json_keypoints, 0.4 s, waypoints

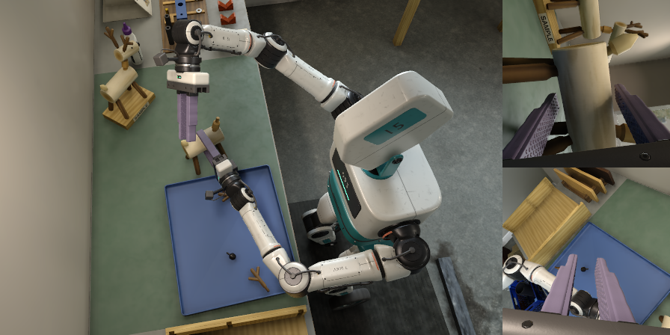R 557 -163 395, 22 70 -67, 52 -67 -53, 25. L 522 -308 119, 32 -95 -1, 1 -1 100, 77. Base. Camera 510 427 1324, -9 -44 -89, -97 23 -1
{"right": {"points": [529.8, -247.9, 476.0, 544.8, -148.2, 407.1, 568.4, -178.5, 383.3]}, "left": {"points": [483.7, -194.1, 120.7, 522.8, -308.3, 167.5, 521.9, -307.2, 70.3]}, "base": [0.0, 0.0, 0.000]}

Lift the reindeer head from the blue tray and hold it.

{"right": {"points": [529.7, -248.0, 476.2, 537.2, -138.6, 414.9, 576.0, -188.3, 375.8]}, "left": {"points": [479.5, -180.0, 120.9, 518.4, -294.2, 168.5, 517.6, -293.1, 70.2]}}
